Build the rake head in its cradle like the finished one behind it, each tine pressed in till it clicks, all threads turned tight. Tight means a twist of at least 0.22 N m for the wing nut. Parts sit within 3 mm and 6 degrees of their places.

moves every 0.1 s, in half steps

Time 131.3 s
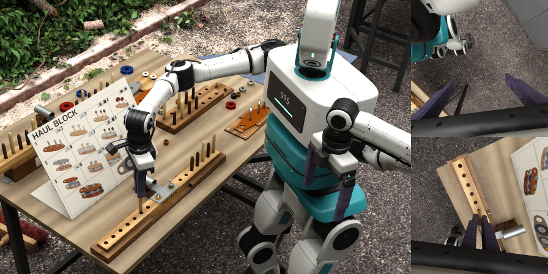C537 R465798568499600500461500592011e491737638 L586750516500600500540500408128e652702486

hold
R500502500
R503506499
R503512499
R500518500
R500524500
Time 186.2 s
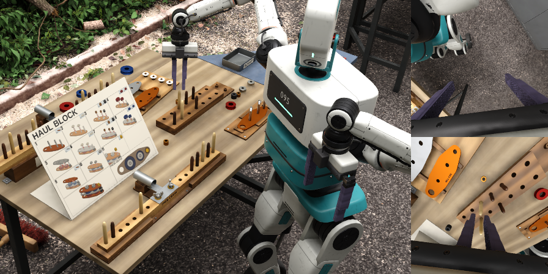C537 R489797712500598479600500504022e559704732 L586750516500600500540500408128e652702486

hold
hold
hold
hold
R499504497
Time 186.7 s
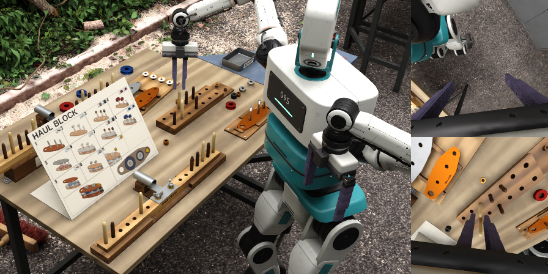C537 R489797712501598479600500504022e559704732 L586750516500600500540500408128e652702486

R499524497
R501546498
R500550500
R500542500
R500524500
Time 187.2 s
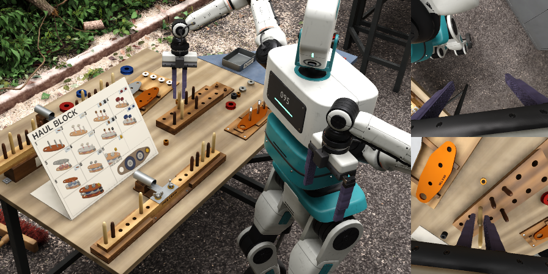C537 R489808712501598479600500504022e555706732 L586750516500600500540500408128e652702486

hold
hold
R500500500500500500478
hold
hold
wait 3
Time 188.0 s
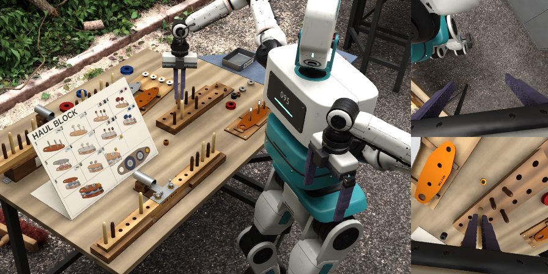C537 R489808712501598479600500504011e555706732 L586750516500600500540500408128e652702486

R500492500
R500462500
R497430494e523488499
R488414468496498500500
R476416441493498501500
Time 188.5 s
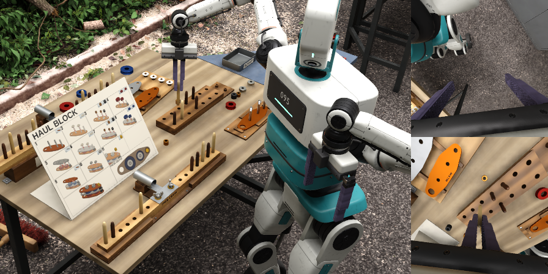C537 R488795709500598478600501504010e558704732 L586750516500600500540500408128e652702486

R466432413493498501500
R460450391493498501500
R456466380493498501500
R457478376493498501500e424564497
R457488376494498503500
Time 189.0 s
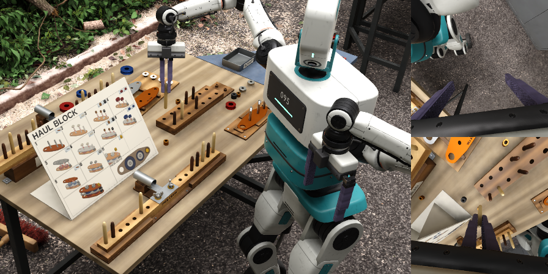C537 R477782680500596473600501506010e544713732 L586750516500600499540500408128e652701486

R459492375494500503500
R462498374495500502500
R463502372496500500500
R465506373496502500500
R468508372
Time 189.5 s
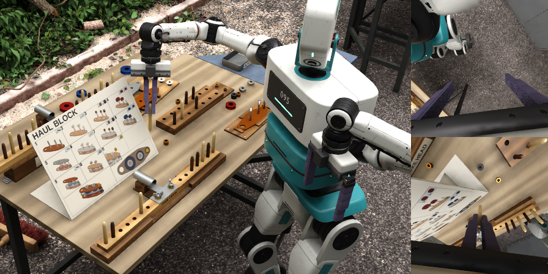C537 R466781645500595469600502506010e516741717 L586750516500600499540500408128e652702486

R470510372499502502500
R473512371
R475516372500502500500
R476518373502504501500
R479518372502504501500
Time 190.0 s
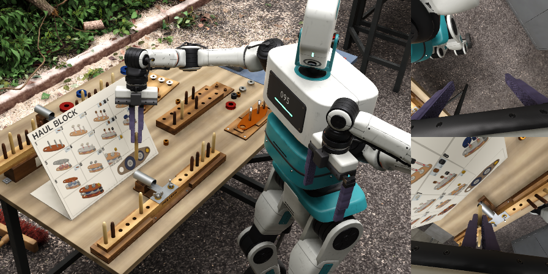C537 R458785610499595470600502503010e497751687 L586750516500600499540499408128e652701486

R481520373502504501500
R483524374503504499500
R485526373504506500500
R488528372504506500500
R489528375504506500500
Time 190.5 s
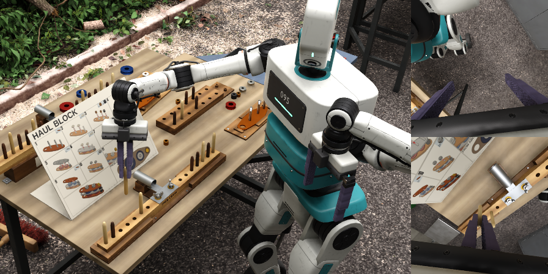C537 R453791574499597475600500499011e491749652 L586750516500600499540499408128e652701486

R491528383504506500500
R495528397504504500500
R499526419502504501500
R499522444502504501500
R497514473
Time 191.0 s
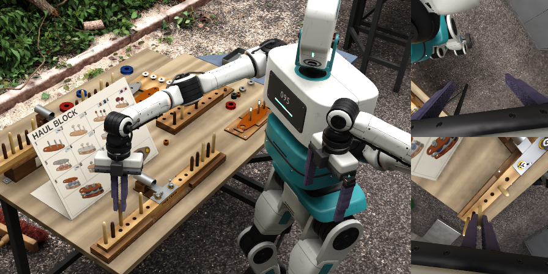C537 R452798549500598480600499495011e498740622 L586751516500600499540499408128e652701486

R498504492
hold
hold
R499504497
R499508497
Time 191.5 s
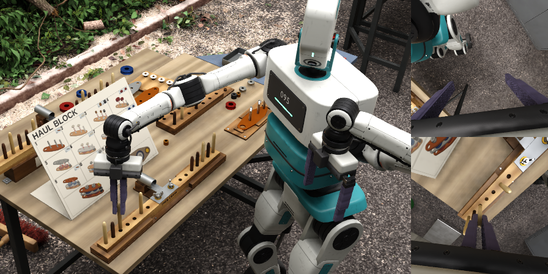C537 R452799548499598479600500494011e499739620 L586750516500600500540500408128e652702486

R499516497
R500524500
R500528500
R500530500
R500530500
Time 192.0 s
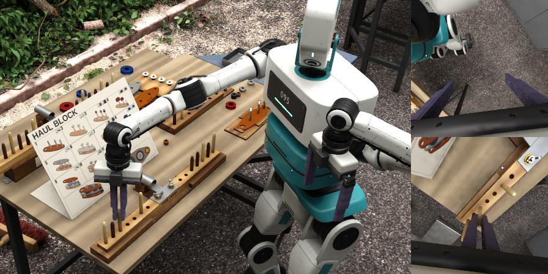C537 R451805548499598479600500494011e500742620 L586750516500600500540500408128e652702486

R500528500
R498532499
hold
R499524502
R499518502
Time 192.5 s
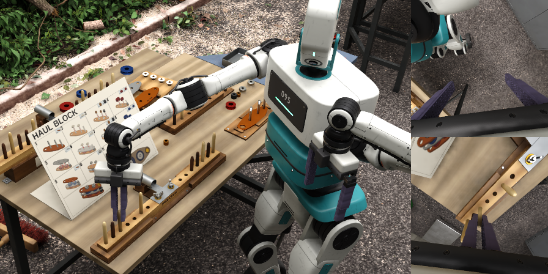C537 R452805548499598479600500495011e500742619 L587751517500600499540500408128e652702486

R499516502
hold
hold
R498502499500500500500
hold
hold
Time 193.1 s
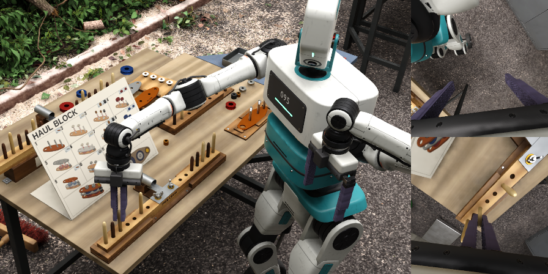C537 R452805548499598478600500495011e500742620 L586750516500600500540500408128e652702486

hold
R500500500
hold
hold
hold
R500500500500500500511
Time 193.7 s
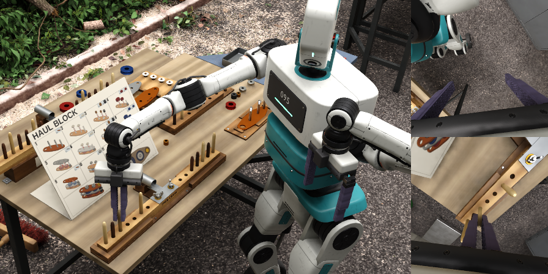C537 R452805548499598478600500495011e500743621 L586750516500600500540500408128e652701486

hold
hold
hold
R500494500
R500474500503500499500
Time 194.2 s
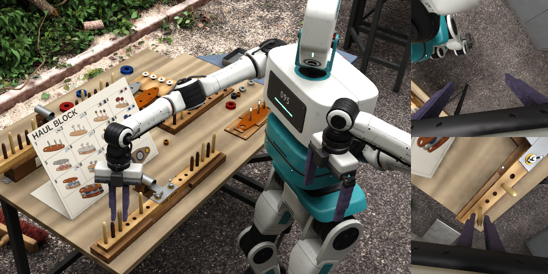C537 R452805548499598478600500495022e500743621 L586750516500600500540500408128e652702486

R499454502
R500450504
R500458516
R501476544
R504492575500498500500
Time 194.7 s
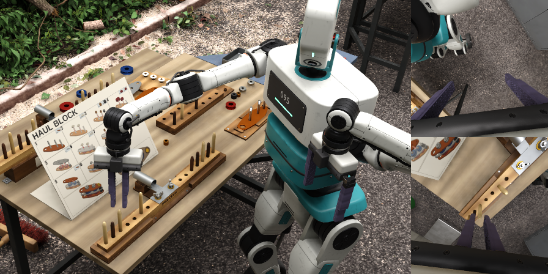C537 R452794552499598479600500495022e496740626 L586751516500600500540500408128e652702486

R507500607
R512500623499498497500
R518500629
R520502630502496496500
R524504630
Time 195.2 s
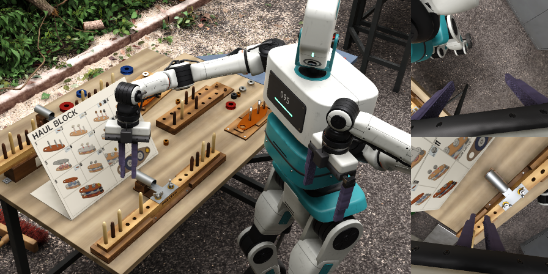C537 R456793585499598479600500497022e491750662 L586750516500600500540500408128e652702486

R528504627501496498500
R532506628
R535506627502496496500
R536506625
R539506624499498497500
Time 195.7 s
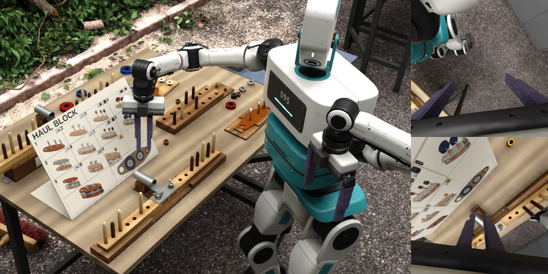C537 R465795620500598480600500499022e502751695 L586750516500600500540500408128e652702486

R542506623499496497500
R542506623501496498500
R543506622
R541506621500498500500
R539506624
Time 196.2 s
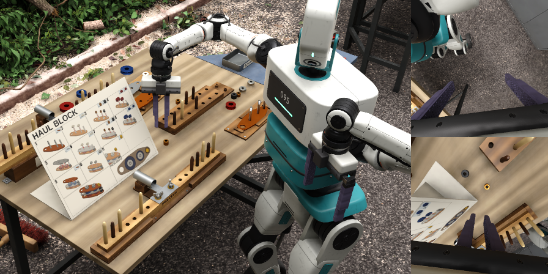C537 R477796654501598479600500502022e526734725 L586750516500600500540500408128e652702486

R535504622
R530502615500498500500
R525500603
R516500582
R510500556
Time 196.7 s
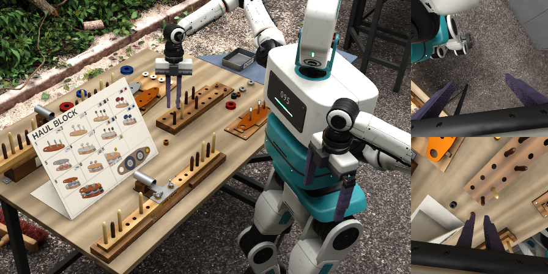C537 R485797683500598479600500503022e547706731 L586750516500600500540500408128e652702486

R507502529
hold
hold
hold
hold
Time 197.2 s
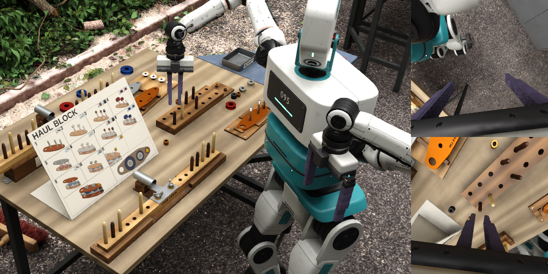C537 R486797687501598479600500503022e549705731 L586750516500600500540500408128e652702486

R500522500
R500546500
R500558500
R500558500
R500550500
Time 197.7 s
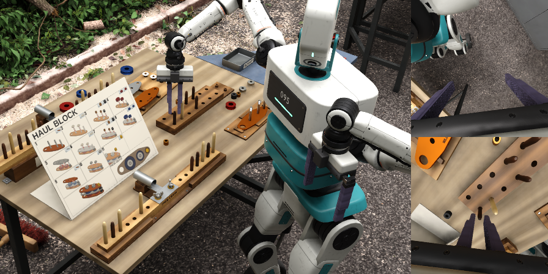C537 R486809687501598479600500503022e545708731 L586750516500600500540500408128e652702486

R500540500
R500522500
hold
hold
hold
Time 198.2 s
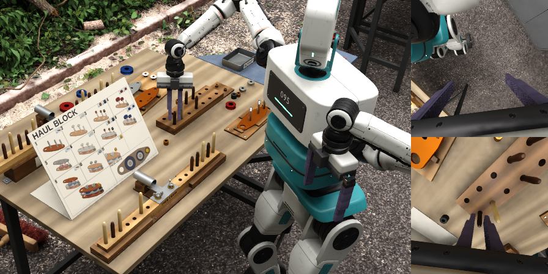C537 R486814686501598479600500503022e543711731 L586750516500600500540500408128e652702486

R499500502500500500478
hold
R500500500
hold
hold
hold
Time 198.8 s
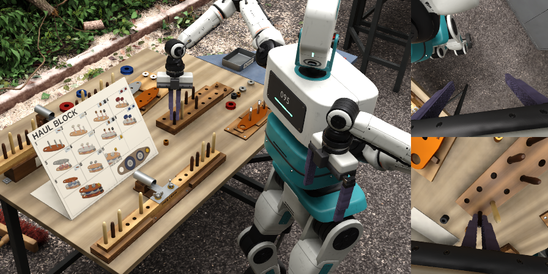C537 R486814687501598479600500503010e543711731 L586750516500600500540500408128e652702486

R500496500e505504503
R500472500
R498448495
R498446471
R492456443498502499500
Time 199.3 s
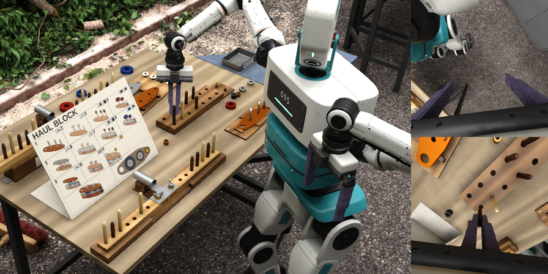C537 R486805684501598479600500503010e545709731 L586750516500600500540500408128e652701486

R482464412
R474466390497502501500
R468470380497504501500
R463474377495504502500
R458478377e405622436
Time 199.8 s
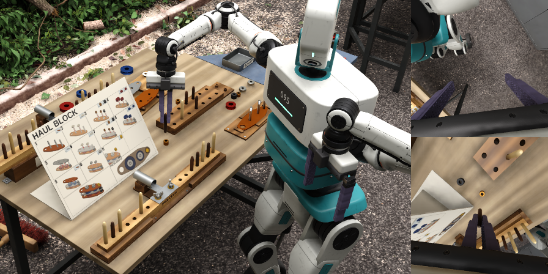C537 R478796655500597477600500500010e528731726 L586750516500600499540500408128e652702486

R457482378497502501500
R457484376497504501500
R457488376
R457492376499502502500
R458496377499502502500
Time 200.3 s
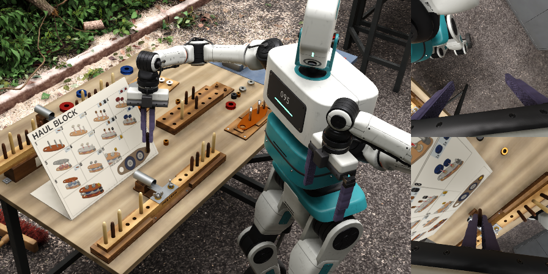C537 R465792621499597475600500497010e503752697 L586750516500600499540499408128e652701486

R462500374500502500500
R465504373
R469508373501502503500
R476514373501502503500
R484520372
